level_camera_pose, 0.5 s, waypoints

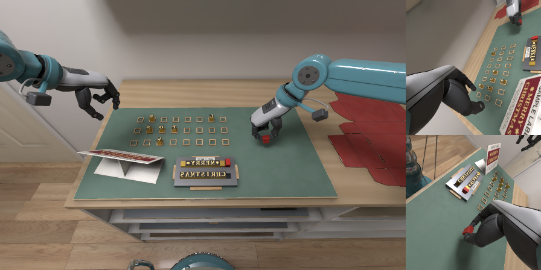R 197 433 337, 30 95 -3, -95 30 10, 8, tips 15 31 125, 16 64 125, 7 44 64. L -255 326 343, 0 100 0, -58 0 -82, 19, tips 15 -23 124, 15 -70 125, 6 -43 74. Base. Head 0 52. Camera 519, 0 78 62, 100 0 0
R549608334530595497405530510008t500500500i500500500m500500500 L436581336500600500442500418019t500500500i500500500m500500500 B500500500 E500500

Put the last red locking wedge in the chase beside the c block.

R536608321516598513423521440000t501506498i501495499 L436582336500600500442500418019 E499500
